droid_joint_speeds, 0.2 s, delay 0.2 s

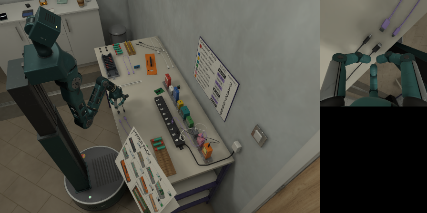R joints -38 -7 139 -21 -101 -168, 303 107 49, -5 -17 -98, -97 -22 9, 16, tips 0 -16 137, 14 8 136, -14 8 136. Torso joints 684. Base. Camera 204 -963 1298, 23 59 -77, 94 -35 1

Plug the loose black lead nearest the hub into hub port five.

[0.08, -0.28, -0.17, 0.13, 0.48, 0.00, 0.89, 0.000, 0.000, 0.000, 0.000, 0.000, 0.000, 0.000, 0.000, 0.000, 0.000, 0.000, 0.000, 0.00]
